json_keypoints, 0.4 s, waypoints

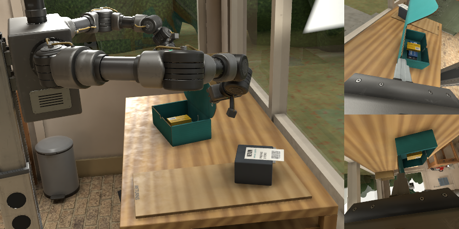R 588 -185 182, 2 82 -58, -100 0 -3, 0. L 588 195 182, 1 -82 -57, -100 0 -2, 0. Base. Camera 5 -1458 697, 29 88 -37, 94 -33 -6
{"right": {"points": [585.8, -283.3, 251.5, 597.6, -185.4, 182.5, 577.6, -185.4, 181.9]}, "left": {"points": [587.2, 293.7, 250.5, 578.5, 195.4, 181.5, 598.5, 195.4, 181.9]}, "base": [0.0, 0.0, 0.000]}

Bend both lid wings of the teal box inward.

{"right": {"points": [550.4, -265.8, 251.0, 561.8, -167.7, 182.1, 541.9, -167.8, 181.5]}, "left": {"points": [552.3, 276.6, 249.9, 543.2, 178.2, 181.2, 563.3, 178.2, 181.5]}}
